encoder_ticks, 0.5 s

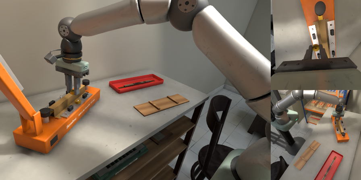R joints -6 52 26 65 -21 68 -83, 659 217 141, 0 0 -100, 91 41 0, 23. Torso joints 547. Base. Camera 107 484 465, 59 -67 -45, -70 -71 13
1979,2634,2339,2787,1806,2821,1104,23,547,0,0,2048

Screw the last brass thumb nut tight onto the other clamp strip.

1928,2850,2413,2390,1705,2993,492,0,547,0,0,2048
